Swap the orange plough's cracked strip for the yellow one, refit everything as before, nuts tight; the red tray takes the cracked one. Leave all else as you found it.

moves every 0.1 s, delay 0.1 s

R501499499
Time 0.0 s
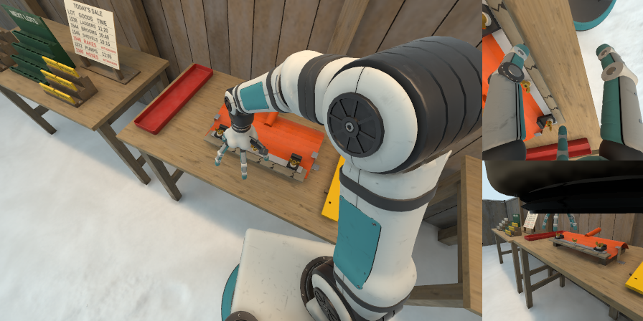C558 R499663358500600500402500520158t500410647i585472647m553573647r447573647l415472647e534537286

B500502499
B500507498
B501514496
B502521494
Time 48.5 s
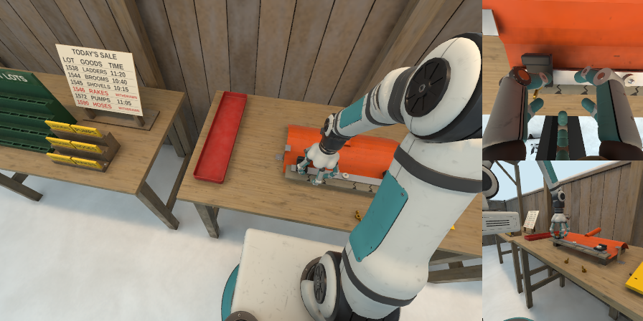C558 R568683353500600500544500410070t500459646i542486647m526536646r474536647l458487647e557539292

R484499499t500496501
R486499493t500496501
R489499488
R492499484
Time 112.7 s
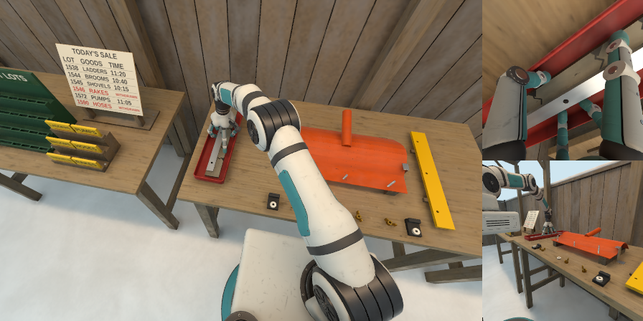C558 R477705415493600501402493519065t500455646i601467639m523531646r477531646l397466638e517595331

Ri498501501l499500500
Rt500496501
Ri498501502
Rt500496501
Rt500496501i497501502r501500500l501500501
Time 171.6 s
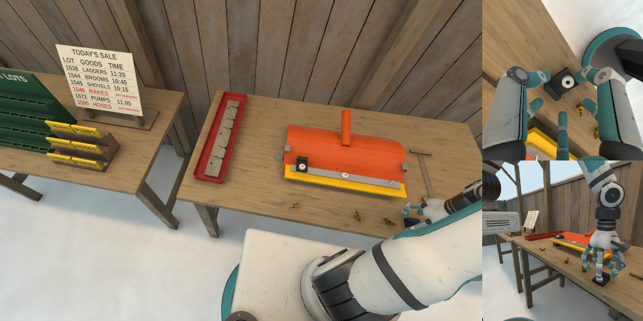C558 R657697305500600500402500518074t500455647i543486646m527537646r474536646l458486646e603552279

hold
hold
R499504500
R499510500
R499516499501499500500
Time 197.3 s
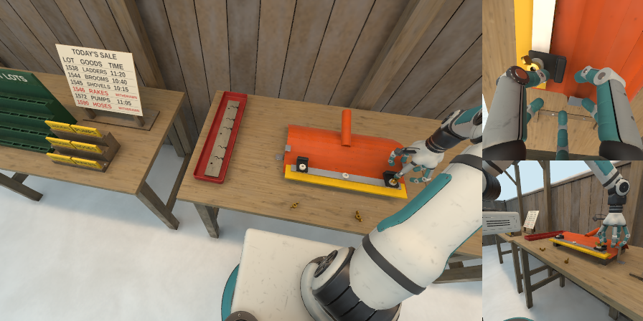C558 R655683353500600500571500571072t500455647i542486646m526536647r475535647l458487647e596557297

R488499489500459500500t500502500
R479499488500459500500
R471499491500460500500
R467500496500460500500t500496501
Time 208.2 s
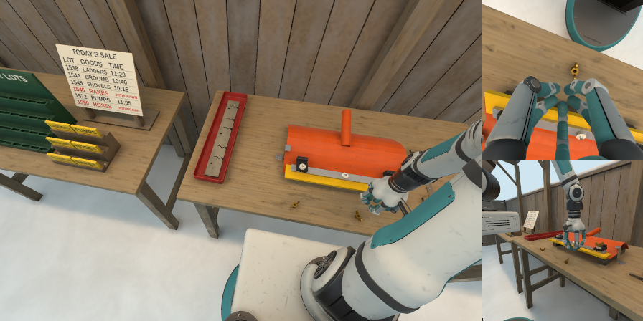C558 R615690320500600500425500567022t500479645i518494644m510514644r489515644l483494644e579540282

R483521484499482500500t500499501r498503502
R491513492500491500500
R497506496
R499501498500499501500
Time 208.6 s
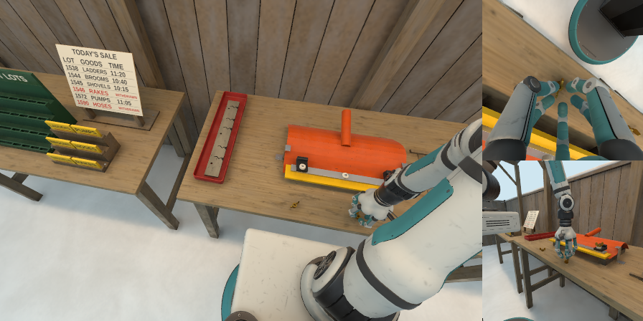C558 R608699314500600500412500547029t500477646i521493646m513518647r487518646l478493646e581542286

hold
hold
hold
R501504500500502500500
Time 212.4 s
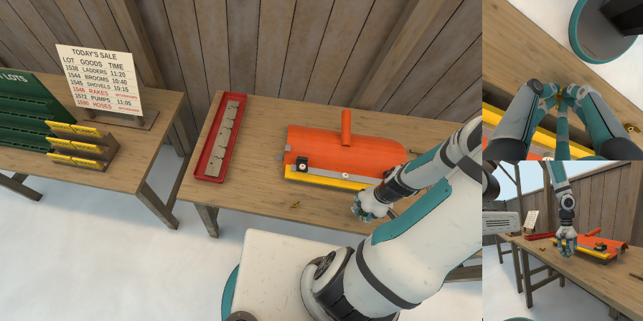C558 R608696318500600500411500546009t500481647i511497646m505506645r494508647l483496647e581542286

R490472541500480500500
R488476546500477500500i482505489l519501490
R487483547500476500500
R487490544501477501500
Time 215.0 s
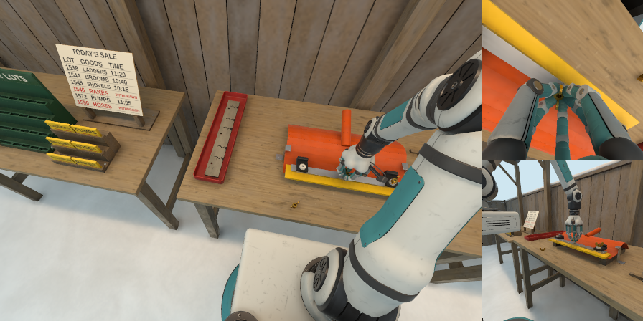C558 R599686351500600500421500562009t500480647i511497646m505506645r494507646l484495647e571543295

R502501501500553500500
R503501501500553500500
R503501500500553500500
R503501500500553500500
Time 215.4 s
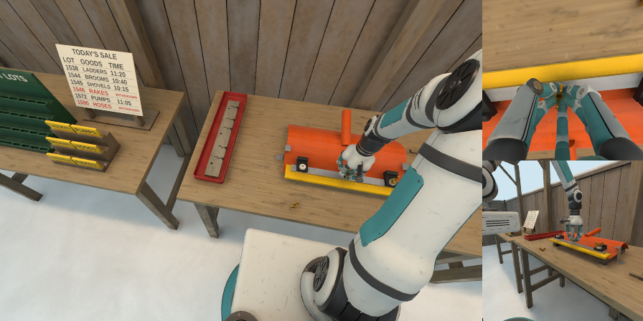C558 R600686352501600500489500599009t500480647i511497646m505506645r494507646l484495647e572544296

R504501499501553501500
R504500498501552500500
R503500498500552500500
R503501497500553500500
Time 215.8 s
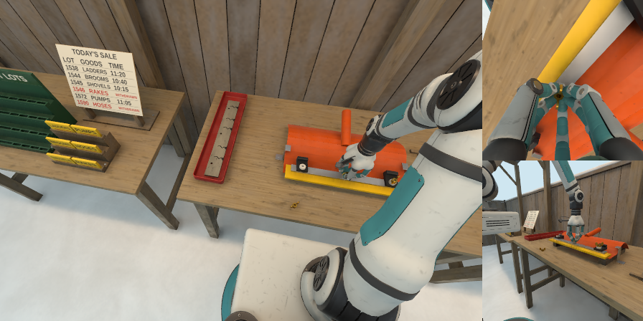C558 R601686352500600500555500583009t500480647i511497646m505506645r494507646l484495647e572544296

R503501497501553500500
R502500496501552500500
R502500496500552500500i482507488m490487490l519496490
R501501496500552500500
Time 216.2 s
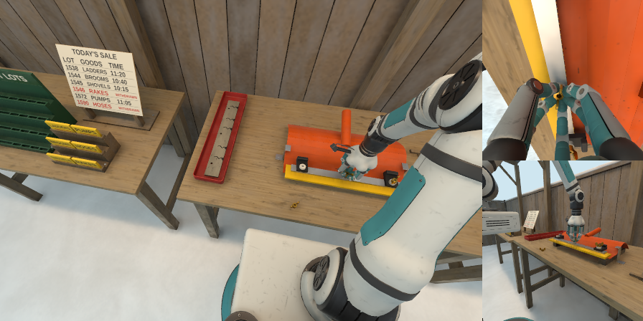C558 R602686351500600500600500509009t500480647i511497646m505506645r494507646l484495647e573544295

R500500496500552500500
R500500496500552500500
R499500496500552500500
R499500496501552499500
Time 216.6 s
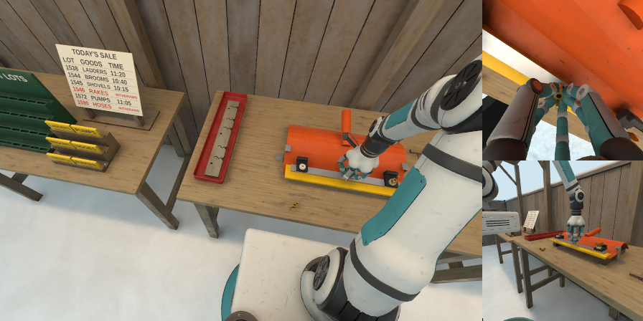C558 R603686350500600499582500443009t500480647i511497646m505506645r494507646l483495647e573544295

R498500497500552499500
R498500497500551500500
R498500498500551500500
R498500498500547500500t500510495i487506492m493491493r508489492l513499494
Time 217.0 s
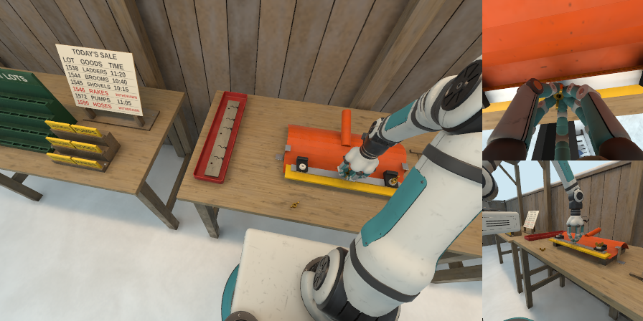C558 R602686349500600500518500402009t500480647i511496646m505506645r494507646l483495647e572543294

R499500499500528500500t500503499i496502498m498497498r503497498l504499499
R500500499500509500500t500499500i501500500m500501500r500501500l499500500
hold
R500501499500500500500t500499499i500500499m500500499r499500499
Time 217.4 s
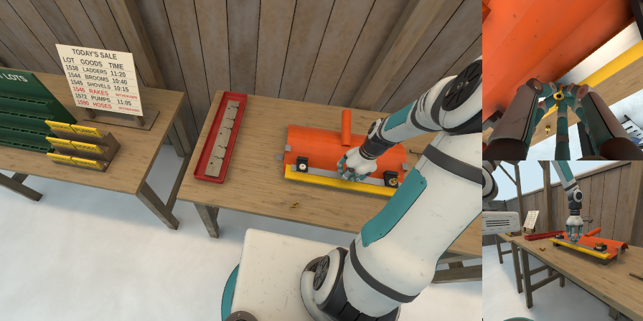C558 R601686349500600500474500404012t500478647i513496647m506507646r493509647l482495647e572543294

Ri500500499m500500499r499500499l500499499
R500500499t500497499i502499499m501502499r498502499l497498499
Rt500493500i508498500m505508500r494508500l494496499
Rt500489500i513496500m509514501r489515500l489495500
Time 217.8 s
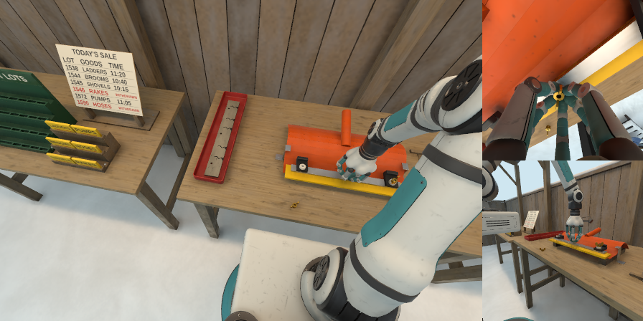C558 R601686349500600500474500404014t500477646i514495647m507508645r493510646l481495647e572543294

Rt500489500i515495500m511515501r486519499l489496500
Rt500490500i514495500m510514501r489515500l489497500
Rt500490500i513496500m509512500r493510500l490497500
Rt500489500i512496500m508511500r495508501l490497500
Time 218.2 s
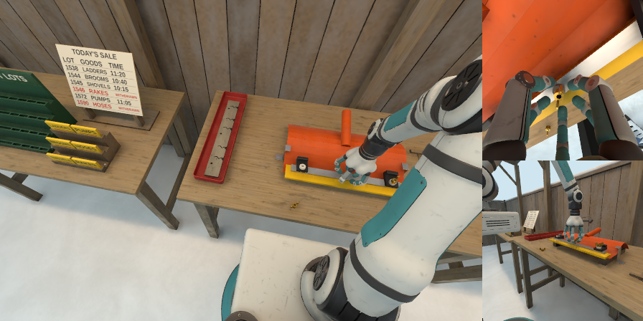C558 R601687349500600500474500404048t500465646i528491646m516522646r481526645l470490646e572543294

Rt500490500i511497500m507510500r495507501l491497500
Rt500495500
Rt500499500
Rt500502500r499501500
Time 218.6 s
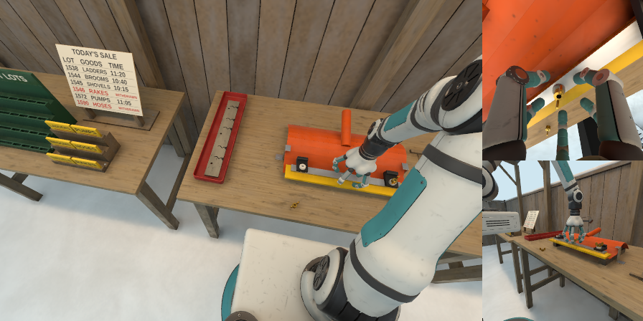C558 R601686349500600500474500404072t500453646i540487646m525534646r475534646l459487646e572543294

R500498499
R501497500t500502500
hold
R500498500
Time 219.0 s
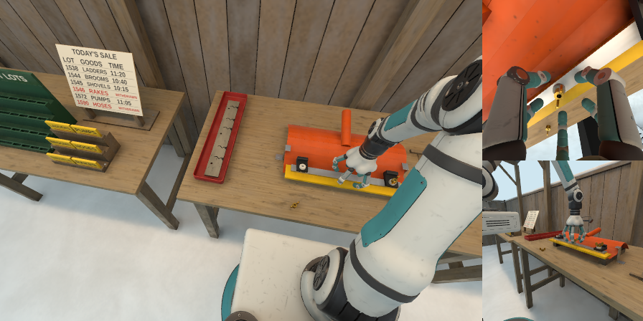C558 R601686349500600500474500404072t500456646i542487646m526535646r474535647l458487646e572543294

R500497500
R500497499
R500498498
R500499496
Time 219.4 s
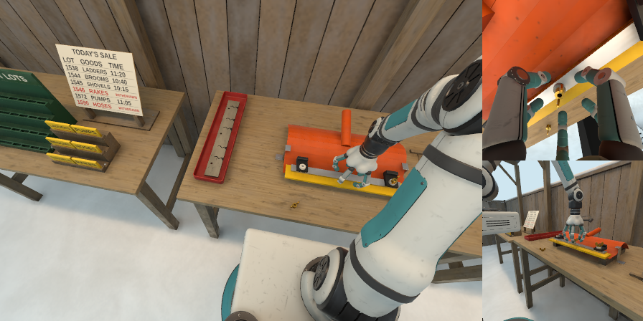C558 R601685349500600500474500404072t500456646i542487646m526535646r474535647l458487646e572543293

R499499496
R499499496
R499499496
R499500496
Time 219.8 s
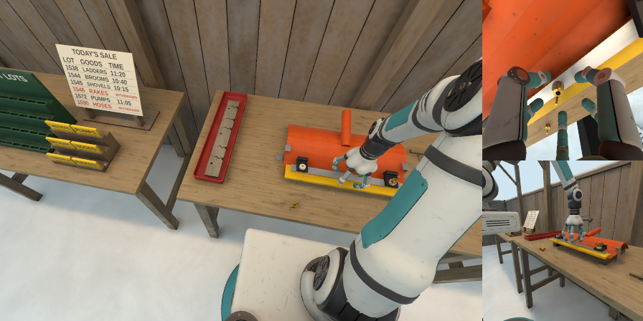C558 R601685348500600500474500404072t500456646i542487646m526535646r474535647l458487646e572542293

R499500496
R499499496
R499499496
R499499495
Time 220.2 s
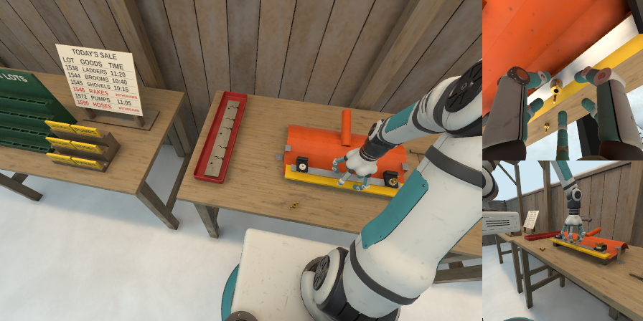C558 R600685347500600500474500404072t500456646i542487646m526535646r474535647l458487646e571542292

R499499495
R499500496
R499500496
R499499496
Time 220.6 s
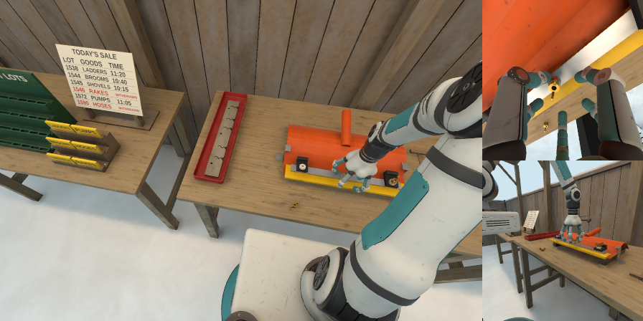C558 R600685345500600500474500404072t500456646i542487646m526535646r474535647l458487646e571541291

hold
hold
hold
hold
R508499495500489500500
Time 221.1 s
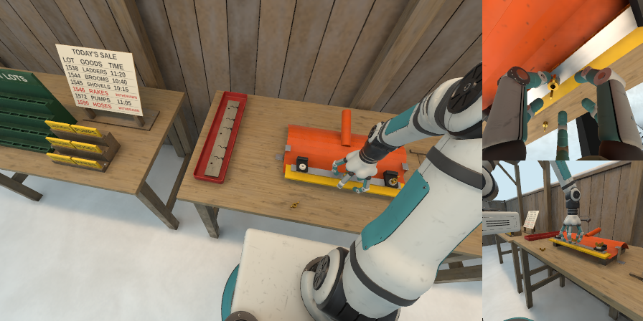C558 R600685345500600500474500404072t500456646i542487646m526535646r474535647l458487646e571541291

R516499491500476500500
R521499488500468500500
R521500486500464500500
R517500485500462500500
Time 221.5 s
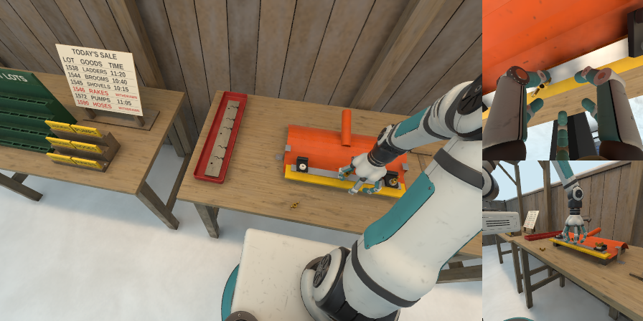C558 R606685341500600500511500401074t500453647i542487646m526535646r474535647l458487646e573541289

R511500487500461500500t500504499
R504500491500461500500t500505499
R497499497500461500500t500505499
R492499507500461499500t500503500
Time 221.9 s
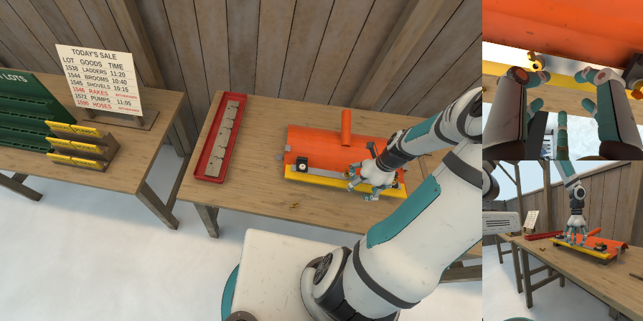C558 R610685337500600500565500424072t500457646i542487646m526535646r474535647l458487646e575541288

R490500516500461499500
R492500524500461500500
R497500529500461500500t500496501
R501500531500461500500t500495501
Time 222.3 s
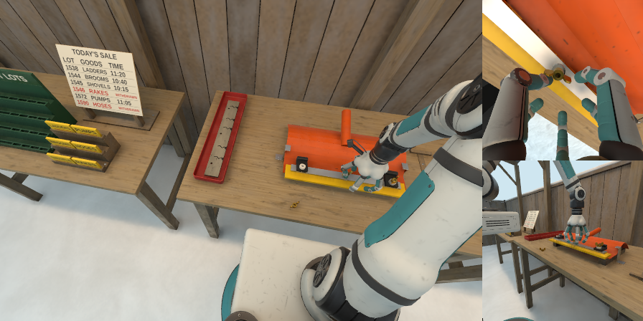C558 R607685345500600500596500473069t500461646i542487646m526535646r474535647l458487646e574542291

R505500531500462500500t500495501
R507499528500462500500
R509499524501462500500t500499500
R510499519501462500500t500502499
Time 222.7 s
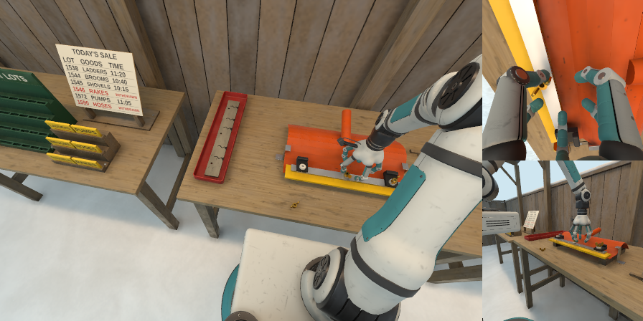C558 R609685358500600499595500532075t500452647i542487646m526535646r474535647l458487646e576547298

R510499513501462500500t500504499
R507499504501462500500t500506499
R503499494500461500500t500506499
R494499488500461500500
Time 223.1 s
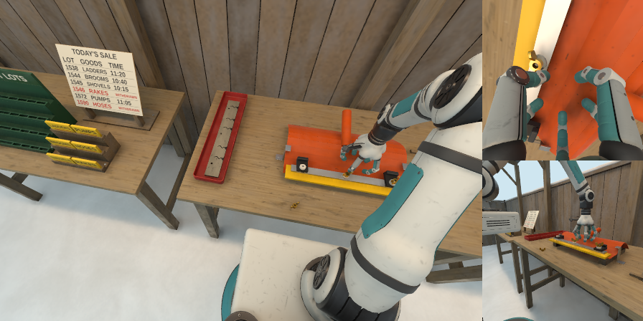C558 R612685362500600500556500583071t500457646i542487646m526535646r474535647l458487646e577549300

R484499486500461500500
R476500488500461500500
R471500491500461500500t500497501
R469500494500461500500t500496501
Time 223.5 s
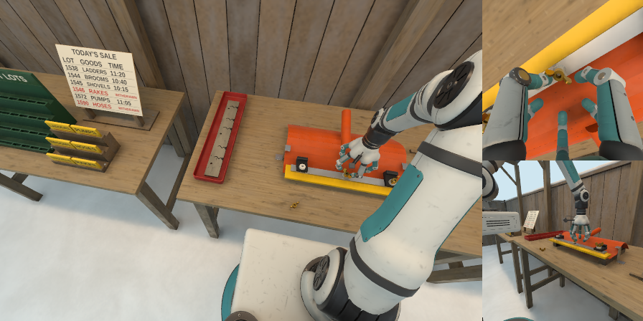C558 R605685358500600500507500600069t500460645i542487646m526535646r474535647l458487646e574546298

R469500497500462500500t500495501
R471499501500462500500
R474499503500462500500
R480499505500462501500t500502500
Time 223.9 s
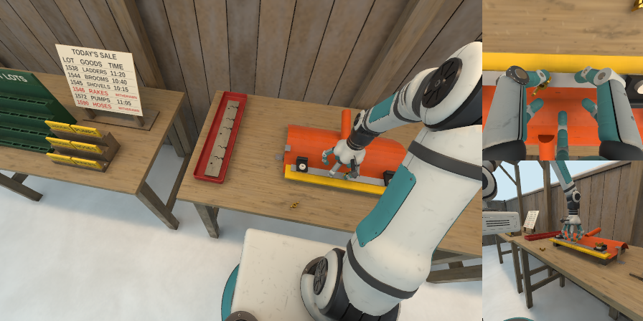C558 R592685358501600500449501586075t500452647i542487646m526535646r474535647l458487646e568544298

R487499506500462501500t500504500
R496499505501462500500t500506499
R505499504502461500500t500506499
R512499495500461500500
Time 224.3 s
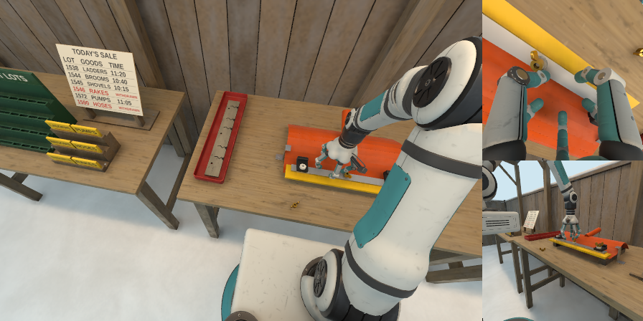C558 R587686359500600500410500544072t500456647i542487646m526535646r474535647l458487646e566544299

R517499486500461500500
R517499477500461501500
R515499471500461500500t500497501
R511500469500461500500t500496501
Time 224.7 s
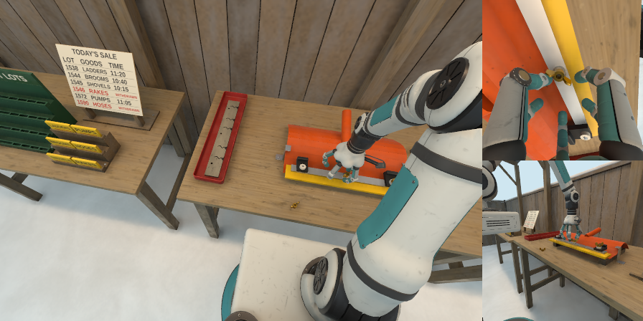C558 R593685352500600500401500486069t500460646i542487646m526535646r474535647l458486646e568543295

R507500470500463500500t500495501
R501500474500473500500
R495500480500484500500t500499500
R490500487499493500500t500502500
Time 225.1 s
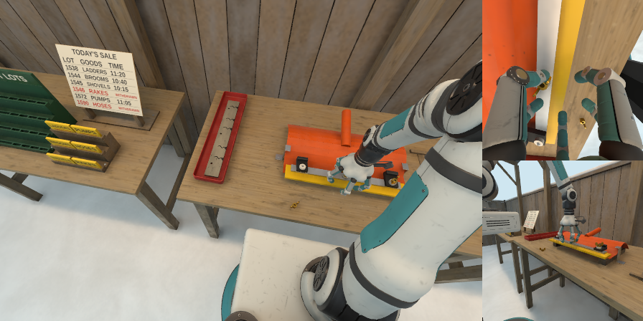C558 R595686341500600501418501442074t500452647i542487646m526535646r474535647l458486646e569540289

R485499493
R483500500t500505499
R483500506t500507498
R487500514t500507498
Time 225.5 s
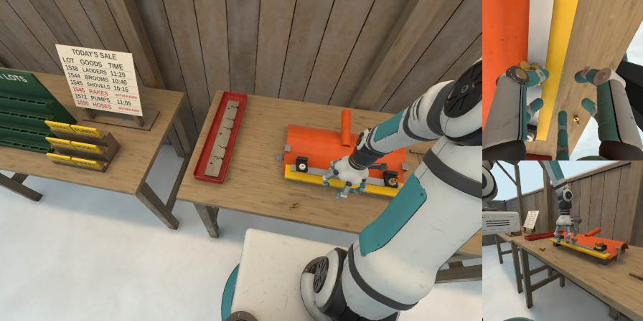C558 R588686340500600500420500440073t500454647i542487646m526535646r474535647l458486646e565539289

R493499519t500504499
R502499520
R509500517t500499501
R515500510t500497501
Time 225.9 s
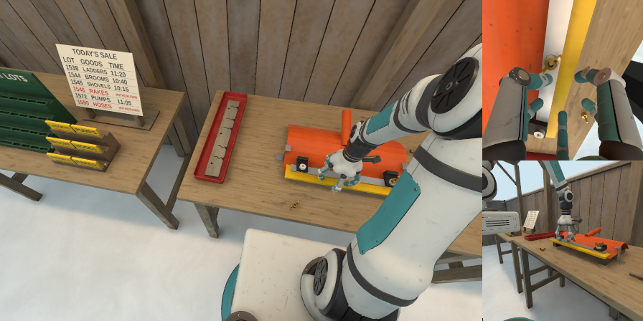C558 R588686347500600500420500439069t500460645i542487646m526535646r474535647l458486646e566540292

R518500504t500495501
R517499497t500494501
R515499491t500494502
R510500488t500495501
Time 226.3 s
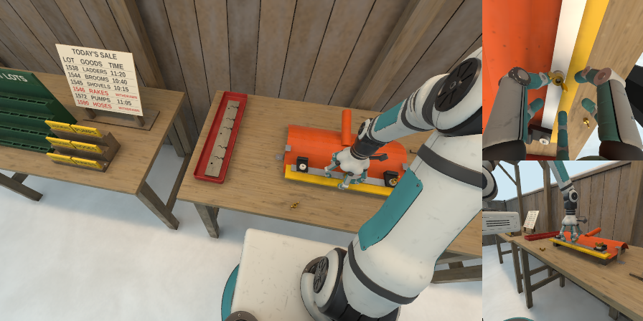C558 R595686348500600500421500439071t500458646i542487646m526535646r474535647l458486646e569541293

R505500489t500496501
R501499492
R500499496
Rt500501500
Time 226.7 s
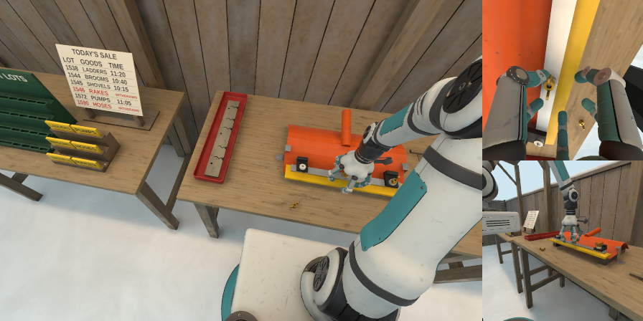C558 R596686345500600500421500439074t500453647i542487646m526535646r474535647l458486646e569541291

Rt500502500
R501499499t500501499i499500500m500499500r501499500l501500500
R503500501500500500500i495501500m498496500r503496500l504501500
R505500503500499500500t500501499i492502500m495494500r505493500l508502500
R505500504501498500500i490503500m494492500r507491500l510503500
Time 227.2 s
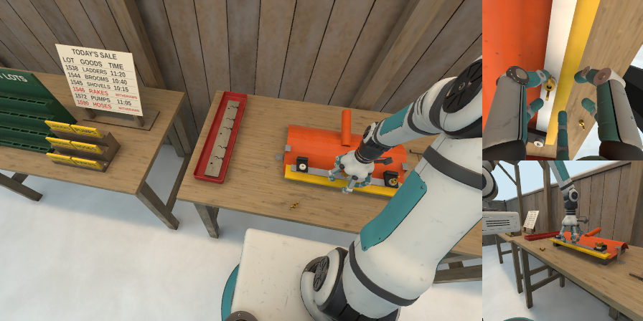C558 R597686345500600500421500439072t500453647i541487646m526535646r475535647l459487646e570541291

R505500504i489504500m493491500r507490500l511504500
R505500504500499500500i489504500m494491500r506491500l511504500
R504500504t500503500i498501499m499499499r501498499l502501499
R504501504500499500500t500509499i495502497m497496497r504495497l505502497
